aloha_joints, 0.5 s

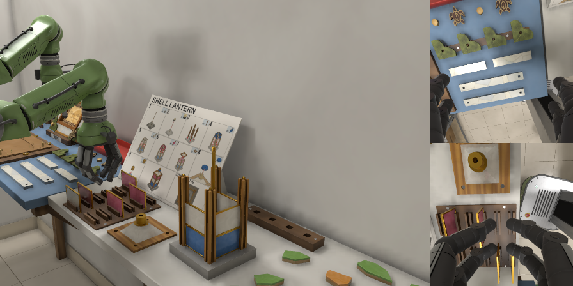R joints -29 -34 79 60 132 131 -32, 396 -24 137, 3 0 -100, -97 -24 -3, 12, tips 18 -14 147, 18 14 147, -18 14 147, -18 -14 147. L joints 36 -36 90 64 71 -161 125, 359 402 224, 0 0 -100, 0 -100 0, 126, tips 18 74 147, 18 -74 147, -18 -74 147, -18 74 147. Torso joints 839. Base. Camera 158 -1080 561, 45 84 -30, 88 -47 1
[0.631, -0.635, 1.565, 1.117, 1.244, -2.808, 2.184, 1.00, 0.018, 0.074, 0.147, 0.018, -0.074, 0.147, -0.018, -0.074, 0.147, -0.018, 0.074, 0.147, -0.511, -0.599, 1.383, 1.055, 2.295, 2.286, -0.563, 0.10, 0.018, -0.014, 0.147, 0.018, 0.014, 0.147, -0.018, 0.014, 0.147, -0.018, -0.014, 0.147, 0.839, 0.000, 0.000, 0.000]

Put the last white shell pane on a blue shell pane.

[0.632, -0.636, 1.566, 1.118, 1.245, -2.808, 2.184, 1.00, 0.018, 0.074, 0.147, 0.018, -0.074, 0.147, -0.018, -0.074, 0.147, -0.018, 0.074, 0.147, -0.790, -0.398, 1.165, 1.001, 2.365, 2.197, -0.232, 0.10, 0.018, -0.014, 0.147, 0.018, 0.014, 0.147, -0.018, 0.014, 0.147, -0.018, -0.013, 0.147, 0.839, 0.000, 0.000, 0.000]
